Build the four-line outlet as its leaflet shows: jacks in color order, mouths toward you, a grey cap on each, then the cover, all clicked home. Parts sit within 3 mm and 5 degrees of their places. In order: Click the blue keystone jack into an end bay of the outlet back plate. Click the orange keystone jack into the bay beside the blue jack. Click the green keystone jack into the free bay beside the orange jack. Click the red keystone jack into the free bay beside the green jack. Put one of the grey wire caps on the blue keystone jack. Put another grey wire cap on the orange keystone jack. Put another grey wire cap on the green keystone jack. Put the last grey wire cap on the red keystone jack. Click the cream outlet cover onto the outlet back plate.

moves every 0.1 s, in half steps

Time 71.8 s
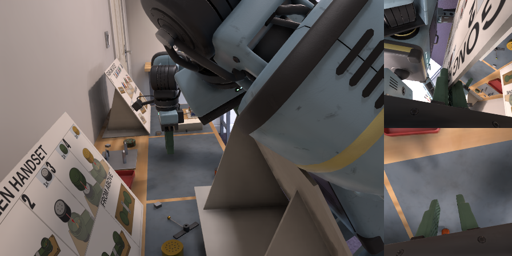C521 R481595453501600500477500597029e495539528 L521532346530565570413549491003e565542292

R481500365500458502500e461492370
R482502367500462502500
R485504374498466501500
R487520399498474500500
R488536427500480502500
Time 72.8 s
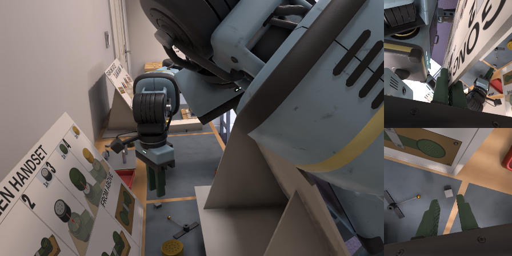C521 R476604414500600500440500580029e487545490 L521532346530565570413549491003e565542292

hold
R500514502500498500500
R500528502500494500500
R500536502
R500536500
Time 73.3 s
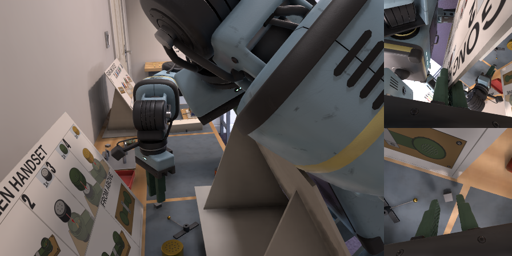C521 R476609414500600500438500578029e487547490 L521532346530565570413549491003e565542292

R500530500e499510496
R500518500500500500471
R500508500
hold
hold
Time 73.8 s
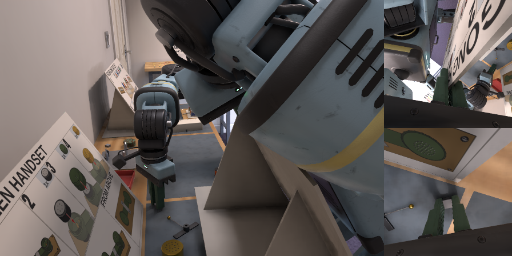C521 R476614414500600500438500578015e487549490 L521532346530565570413549491003e565542292

R500498502
R500482502
R501460502500502500500
R503432513500508500500
R504416532500516500500
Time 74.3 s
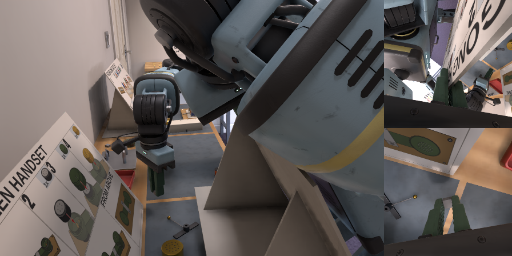C521 R476602417500600499441500581015e487545492 L521532345530565570413549491003e565542292

R508432574500524500500
R512464613500532498500e513472611
R515486634500536498500
R516498638502538499500
R515500636502540499500
